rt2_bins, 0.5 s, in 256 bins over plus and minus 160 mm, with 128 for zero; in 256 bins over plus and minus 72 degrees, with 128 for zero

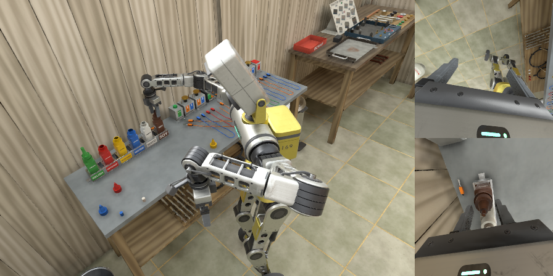R 470 -521 176, -1 0 -100, -59 81 0, 50. L 303 317 361, 0 0 -100, 0 -100 0, 110. Base. Camera 315 844 1095, -7 -75 -65, -98 17 -9

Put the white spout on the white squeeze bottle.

0 89 99 166 128 128 151 139 128 128 128 128 128 128 0 128 128 128
